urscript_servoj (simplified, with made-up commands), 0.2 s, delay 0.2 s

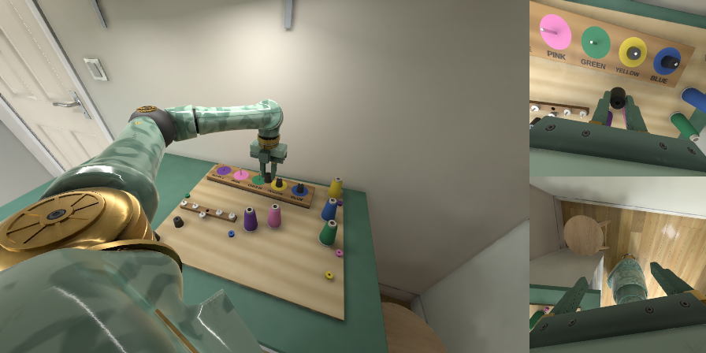R joints 105 74 -87 125 -124 119 -128, 388 -326 220, 0 0 -100, -65 -76 1, 110. L joints 93 69 -88 92 122 -105 82, 488 434 140, -1 -1 -100, 44 -90 1, 25. Torso joints 300. Base. Head 48 39. Camera 138 64 546, 52 58 -63, 74 -67 0
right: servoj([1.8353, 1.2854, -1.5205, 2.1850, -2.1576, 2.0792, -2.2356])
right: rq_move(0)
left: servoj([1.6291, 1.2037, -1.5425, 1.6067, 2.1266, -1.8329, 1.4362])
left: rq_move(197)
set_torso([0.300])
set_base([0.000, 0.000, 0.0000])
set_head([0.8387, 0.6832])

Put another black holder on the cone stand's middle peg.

left: servoj([1.6062, 1.1323, -1.5454, 1.2154, 2.1044, -1.7788, 1.0830])
left: rq_move(254)
set_base([0.000, 0.000, -0.0003])
set_head([0.8367, 0.6836])
